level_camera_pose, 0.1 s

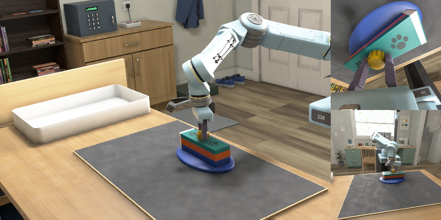R 71 537 1331, 0 100 0, -14 0 99, 35. Camera 1437, -3 33 95, 100 8 0
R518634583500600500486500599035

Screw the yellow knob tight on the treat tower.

R520634583500600500532500595029
